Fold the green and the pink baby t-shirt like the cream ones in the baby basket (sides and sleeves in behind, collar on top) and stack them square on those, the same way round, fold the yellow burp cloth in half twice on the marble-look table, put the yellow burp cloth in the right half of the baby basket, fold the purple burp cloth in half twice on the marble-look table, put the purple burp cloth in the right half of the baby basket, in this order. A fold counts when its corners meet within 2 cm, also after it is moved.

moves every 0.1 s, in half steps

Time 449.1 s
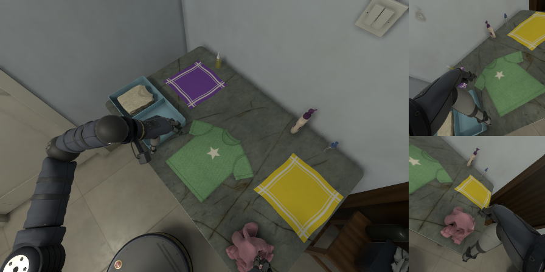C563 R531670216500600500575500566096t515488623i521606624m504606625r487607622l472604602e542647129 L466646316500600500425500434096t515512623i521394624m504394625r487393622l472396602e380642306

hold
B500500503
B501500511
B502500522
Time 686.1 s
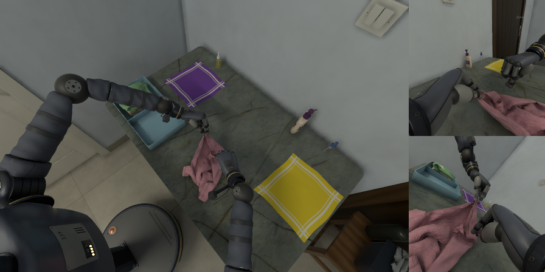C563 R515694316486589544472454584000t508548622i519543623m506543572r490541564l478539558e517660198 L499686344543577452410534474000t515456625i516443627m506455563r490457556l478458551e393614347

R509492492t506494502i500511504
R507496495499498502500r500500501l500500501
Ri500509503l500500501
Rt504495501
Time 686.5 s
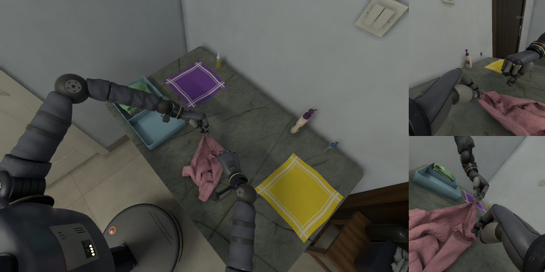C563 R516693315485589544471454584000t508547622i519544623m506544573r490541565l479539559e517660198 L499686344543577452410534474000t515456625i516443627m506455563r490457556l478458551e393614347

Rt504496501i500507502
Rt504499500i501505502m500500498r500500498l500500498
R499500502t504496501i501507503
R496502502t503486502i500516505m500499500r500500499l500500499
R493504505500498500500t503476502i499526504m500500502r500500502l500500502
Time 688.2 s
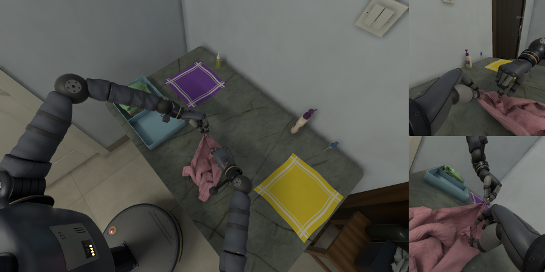C563 R510700321481590540461456581021t515522624i516572626m506544574r490541566l478539560e513664207 L499686344543577452410534474000t515456625i516443627m506455563r490457556l478458551e393614347

R494514508500498500500
R495514506
R495514506
R495514506
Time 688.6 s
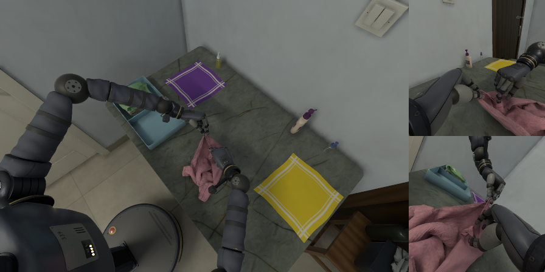C563 R509704323481590540460456580021t515522625i516572626m506544574r490541566l478539560e512665209 L499686344543577452410534474000t515456625i516443627m506455563r490457556l478458551e393614347

R496514507e498500509
R498516506
R498516506
R498516506
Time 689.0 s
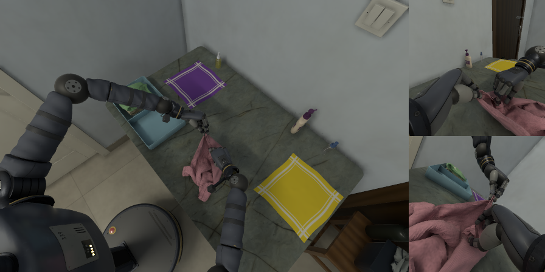C563 R508707324481590540460456580021t515522625i516572626m506544574r490541566l478539560e511666211 L499686344543577452410534474000t515456625i516443627m506455563r490457556l478458551e393614347

R498514506
R499510504
R500506503
R499504502
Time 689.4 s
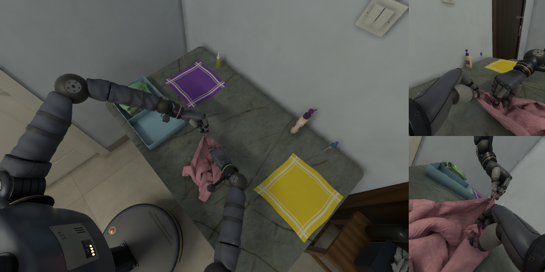C563 R508710325481590540460456580021t515522625i516572626m506544574r490541566l478539560e510668213 L499686344543577452410534474000t515456625i516443627m506455563r490457556l478458551e393614347

hold
hold
Rt500502500i499499500
Rt500506500i499495500
R500498500
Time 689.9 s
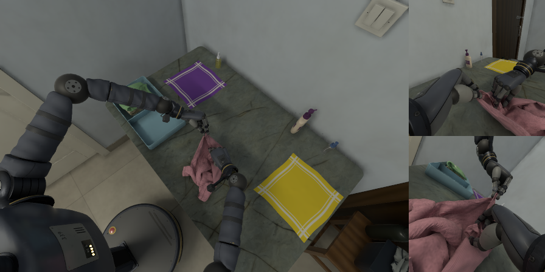C563 R508710325481590540460456580018t515524625i515571626m506544574r490541566l478539560e509668213 L499686344543577452410534474000t515456625i516443627m506455563r490457556l478458551e393614347

R499498502t500505500i500494500
Rt500505500i501494500
Rt500505500i501493500
Rt500505500i501493500
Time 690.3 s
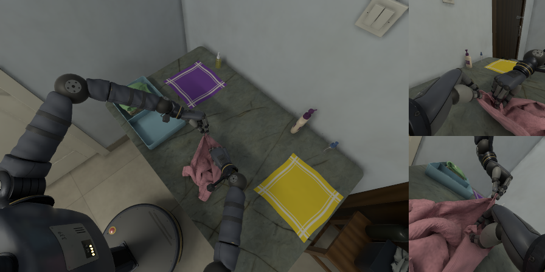C563 R507710326481590540460456580008t515531625i516563626m506544574r490541566l478539560e509668213 L499686344543577452410534474000t515456625i516443627m506455563r490457556l478458551e393614347

Rt500505500i500494500
Rt500505500i500494500
Rt500505500i501493500
Rt500505500i501493500
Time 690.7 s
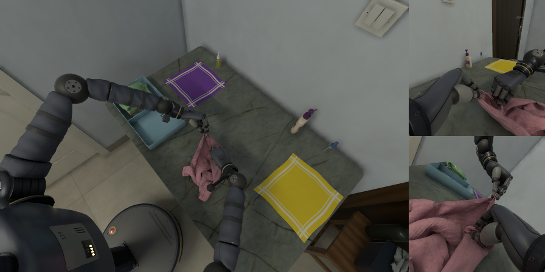C563 R507710326481590540460456580000t515537625i516556626m506544574r490541566l478539560e509668213 L499686344543577452410534474000t515456625i516443627m506455563r490457556l478458551e393614347

Rt500506500i501493499
Rt500507500i501492498
Rt500509499
Rt501512496i502488496l501500499
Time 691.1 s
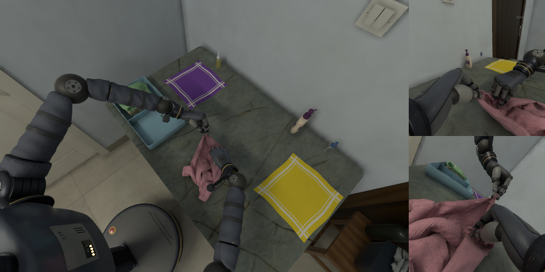C563 R507710326481590540460456580000t515538626i517553626m506544574r490541566l478539560e509668213 L499686344543577452410534474000t515456625i516443627m506455563r490457556l478458551e393614347

Rt503529487i505472487m500500497r500500497l501500498
Rt506542476i509459475l501500497
Rt506546472i509457471m500500497r500500497
Rm501500497r500500497l501500497
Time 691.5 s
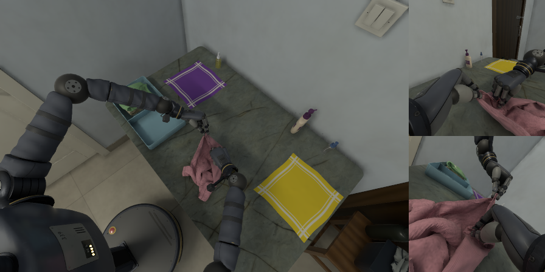C563 R507710326481590540460456580000t514539625i517552626m506544571r490540563l479539557e509668213 L499686344543577452410534474000t515456625i516443627m506455563r490457556l478458551e393614347

Rm501500497r500500497
Rm500500497r500500497l500500498
R500498500t507544473m500500497r500500497l500500498
R500494500m500500497l500500498
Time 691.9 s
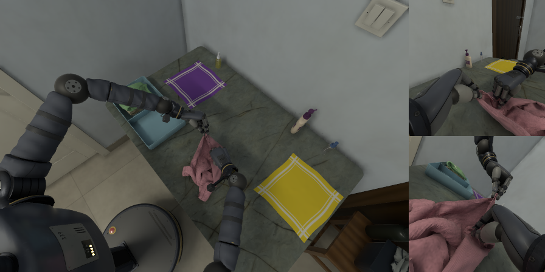C563 R507710326481590540460456580000t514540625i517552626m506544567r490540560l479539554e509668213 L499686344543577452410534474000t515456625i516443627m506455563r490457556l478458551e393614347

R501488498m500500497r500501497l500501498
R504482495m500500497
R506476492l500501499
R509472489m500501498r499501499l500501499
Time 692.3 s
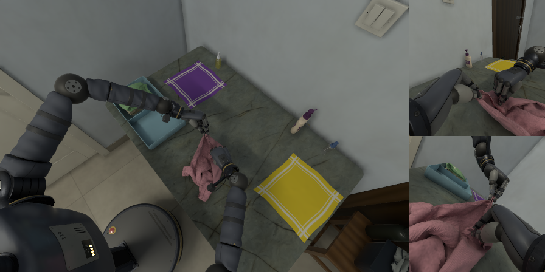C563 R508706325481590540460456580000t514540625i517552626m506544564r491541557l479540552e511666212 L499686344543577452410534474000t515456625i516443627m506455563r490457556l478458551e393614347

R509472489
R510472488500502500500r499501499l500501499
R512474486r500502499
R516476484500502500500
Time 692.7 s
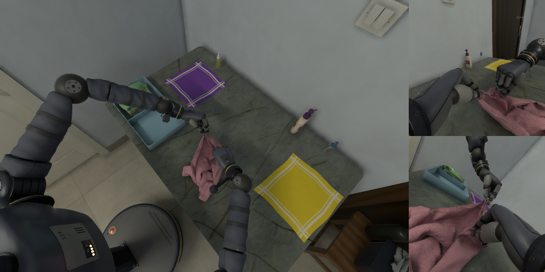C563 R511700322481590540461456581000t514540625i517552626m506545562r490542556l478541551e513663208 L499686344543577452410534474000t515456625i516443627m506455563r490457556l478458551e393614347

R517476483502504501500
R517476483e511486481
R520478483502502501500e510486482
R521480481502502501500e508490481
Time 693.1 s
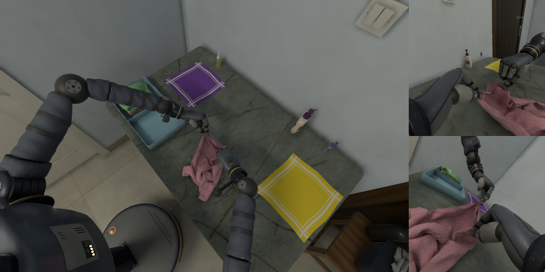C563 R515695318481589541463455581000t514540625i517552626m506545562r490543556l478541551e515660204 L499686344543577452410534474000t515456625i516443627m506455563r490457556l478458551e393614347

R522482480502502501500
R521484481502502501500
R520488483502502501500
R516492487
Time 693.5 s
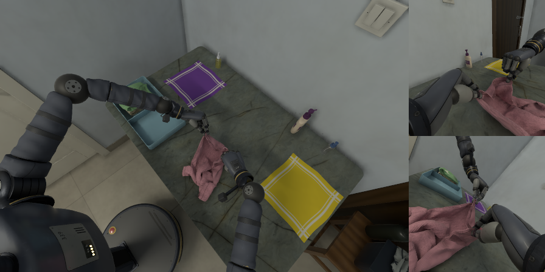C563 R520691314481588543465453581000t514540625i517552626m506545562r490543556l478541551e517659200 L499686344543577452410534474000t515456625i516443627m506455563r490457556l478458551e393614347

R511494491500502500500
hold
hold
hold
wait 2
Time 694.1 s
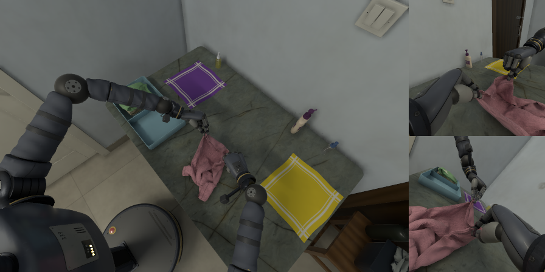C563 R521690313482588543466453581000t514540625i517552626m506545562r490543556l478541551e517659199 L499686344543577452410534474000t515456625i516443627m506455563r490457556l478458551e393614347

hold
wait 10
R503500500 L499500502502496501500
R504500498 L499500502506492502500
R505498497 L497498503509488505500e475508511
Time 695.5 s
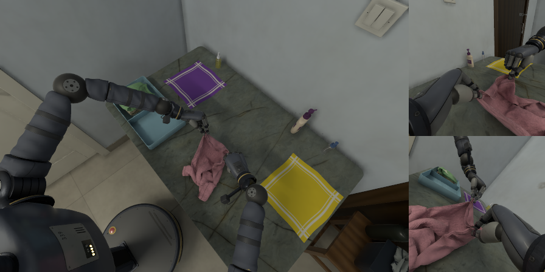C563 R521690313482588543466453581000t514541625i517552626m506545562r490543556l478541551e517659199 L499686345543579456410533471000t515456625i516443627m506455563r490457556l478458551e392614348

R507496495 L496496507509484505500
R507496495 L495496509512482505500
R508494496 L495496506515480507500
R510492495 L495496503516478509500
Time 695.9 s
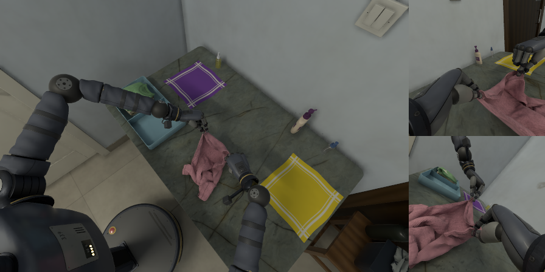C563 R523689312482588543465453581000t514541625i517552626m506545562r490543556l478541551e517659199 L498685347545585471414532462000t515456625i516443627m506455563r490457556l478458551e385617351

R508490494 L493494505515478507500e462558515
R505488494498500499500 L494494508515478507500
R505488494 L495494506515478507500
R507488495 L497492503515478507500
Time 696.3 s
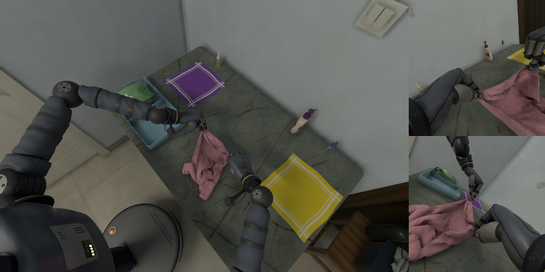C563 R525687311482589542465454582000t514541625i517552626m506545562r490543556l478541551e518657198 L496684349543589488419532451000t514456625i516443627m506455563r490457556l478458551e379627353

R508486494 L497490503515478507500
R505484494 L497490500515478507500
R504484495 L498492499515478507500
R504482493 L498490499510486506500
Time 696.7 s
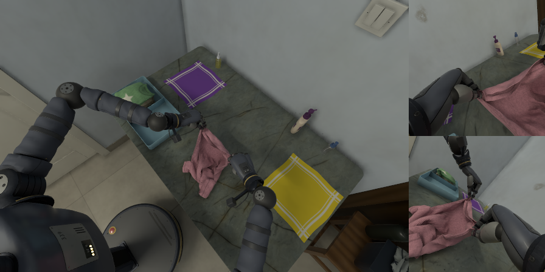C563 R526684310482589542465454582000t514541625i517552626m506545562r490543556l478541551e518656197 L496682349539592504426534442000t514455625i516443627m506455563r490457556l478458551e382628352

R502480491498498499500 L498488499503494505500
R499474489 L495482496499502504500
R495466488e507480485 L490476494496506502500
R491460482e510474479 L485468493494508500500
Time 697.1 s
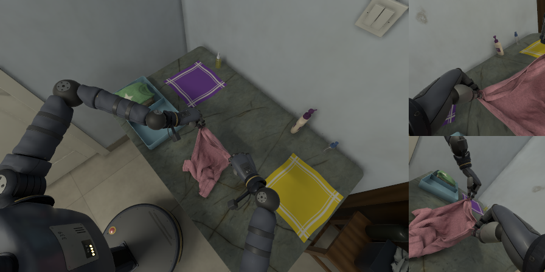C563 R526677307483589542464455582000t514541625i517552626m506545562r490543556l478541551e519653195 L494678349537593503424532443000t514455625i516443627m506455563r490457556l478458551e381625352

R487454478499498502500 L483462489494508500500
R484448476 L482458485493508502500
R482444475 L479456482493508502500e474466499
R479442472 L477450481496508502500
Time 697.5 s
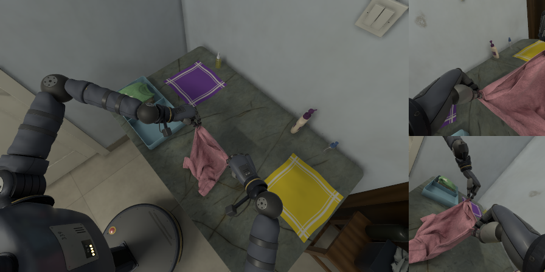C563 R522666301482589541464455582000t514541625i517552626m506545562r490543556l478541551e521647189 L490668345536593496420529447000t514455625i516443627m506455563r490457556l478458551e376619353

R478440471500498500500 L473448480495508503500
R476438469 L472446477493508502500
R475438471 L471446478493508502500
R472438471498498499500e503464474 L472446477493508502500
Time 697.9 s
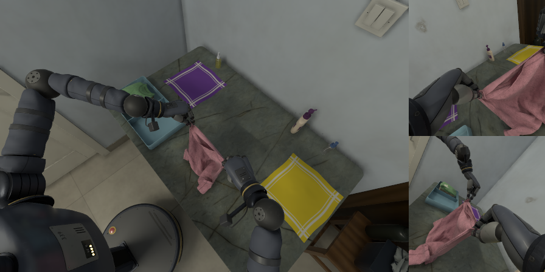C563 R517652295482589541463455581000t514541625i517552626m506545562r490543556l478541551e522642183 L484656340534593490417525450000t514455625i516443627m506455563r490457556l478458551e369613352

R472440471 L472444477494508500500e468474494
R473442470 L471446476494510500500e471476494
R472446471 L471448476495510503500e470480495
R472450474499498502500 L472452477493508502500e475486495
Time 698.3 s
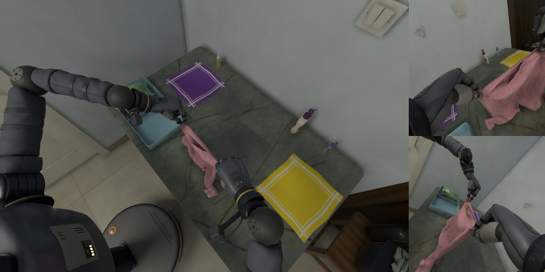C563 R510640288482590540462456581000t514541625i517552626m506545562r490543556l478541551e522635177 L477644334532593484414522455000t514455625i516443627m506455563r490457556l478458551e362608351

R474456475 L471456478493508499500e473490495
R475458477 L471458478491508498500
R474460478502498501500 L471458478490506494500
R474462478 L470460477488506493500
